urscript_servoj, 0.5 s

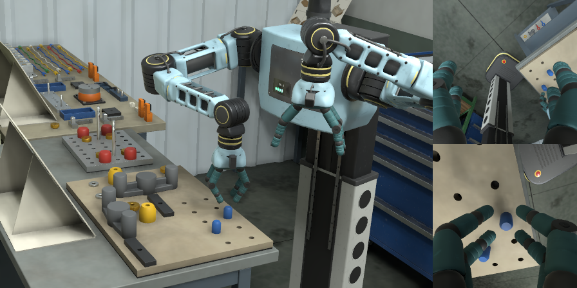R joints 78 20 -94 112 -104 86 124, 347 -1 76, 0 0 -100, -86 51 0, 26, tips 19 -21 131, 19 21 131, -19 21 131, -19 -20 131. L joints 116 66 -91 102 106 -110 164, 433 318 334, 0 0 -100, 57 -82 0, 112, tips 19 66 131, 19 -66 131, -19 -66 131, -19 66 131. Torso joints 753. Base. Camera 1522 1199 831, -64 -68 -35, -74 67 5
servoj([1.3578, 0.3578, -1.6490, 1.9602, -1.8209, 1.5070, 2.1580]) # right
rq_move(196) # right
set_thumb([0.019, -0.021, 0.131]) # right
set_index([0.019, 0.021, 0.131]) # right
set_middle([-0.019, 0.021, 0.131]) # right
set_ring([-0.019, -0.020, 0.131]) # right
servoj([2.0286, 1.1479, -1.5795, 1.7834, 1.8516, -1.9243, 2.8584]) # left
rq_move(0) # left
set_thumb([0.019, 0.066, 0.131]) # left
set_index([0.019, -0.066, 0.131]) # left
set_middle([-0.019, -0.066, 0.131]) # left
set_ring([-0.019, 0.066, 0.131]) # left
set_torso([0.753])
set_base([0.000, 0.000, 0.0000])

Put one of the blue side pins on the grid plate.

servoj([1.3089, 0.3532, -1.6996, 1.9354, -1.8872, 1.4586, 2.1565]) # right
rq_move(186) # right
set_thumb([0.019, -0.023, 0.131]) # right
set_index([0.019, 0.023, 0.131]) # right
set_middle([-0.019, 0.023, 0.131]) # right
set_ring([-0.019, -0.023, 0.132]) # right
set_base([0.000, 0.000, 0.0001])
